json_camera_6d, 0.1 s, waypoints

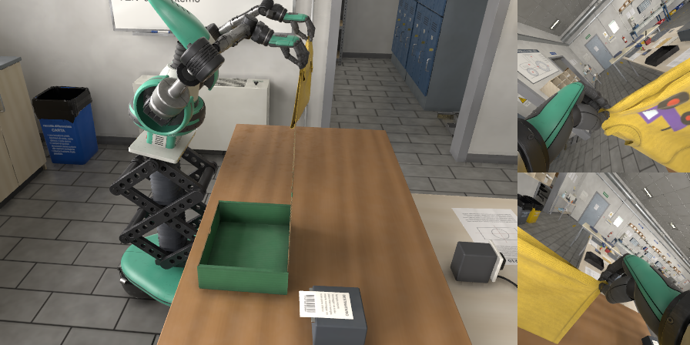R 145 -375 1477, 46 81 37, 87 -33 -36, 0, tips 14 47 121, 20 57 125, 4 55 124, -12 50 122, -28 53 109. L 209 -566 1800, 46 81 37, -87 33 35, 0, tips 15 -45 122, 22 -58 126, 3 -54 125, -13 -50 122, -27 -52 109. Base. Camera 1597, 1 -87 -49
{"right": {"position": [0.145, -0.375, 1.477], "rotation": [0.169, -0.487, 0.857, 0.874, -0.327, -0.358], "gripper": 0.000, "thumb": [0.014, 0.047, 0.121], "index": [0.020, 0.057, 0.125], "middle": [0.004, 0.055, 0.124], "ring": [-0.012, 0.050, 0.122], "little": [-0.028, 0.053, 0.109]}, "left": {"position": [0.209, -0.566, 1.800], "rotation": [-0.160, 0.488, -0.858, -0.874, 0.334, 0.353], "gripper": 0.000, "thumb": [0.015, -0.045, 0.122], "index": [0.022, -0.058, 0.126], "middle": [0.003, -0.054, 0.125], "ring": [-0.013, -0.050, 0.122], "little": [-0.027, -0.052, 0.109]}, "base": [0.000, 0.000, 0.000]}

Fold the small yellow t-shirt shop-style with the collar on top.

{"right": {"position": [0.145, -0.375, 1.477], "rotation": [0.168, -0.488, 0.857, 0.874, -0.328, -0.358], "gripper": 0.000, "thumb": [0.021, 0.079, 0.101], "index": [0.020, 0.033, 0.114], "middle": [0.004, 0.046, 0.120], "ring": [-0.013, 0.050, 0.122], "little": [-0.028, 0.053, 0.109]}, "left": {"position": [0.209, -0.566, 1.799], "rotation": [-0.159, 0.489, -0.858, -0.874, 0.334, 0.352], "gripper": 0.000, "thumb": [0.021, -0.080, 0.100], "index": [0.019, -0.031, 0.113], "middle": [0.004, -0.045, 0.120], "ring": [-0.013, -0.050, 0.122], "little": [-0.027, -0.053, 0.109]}, "base": [0.002, -0.003, 0.034]}
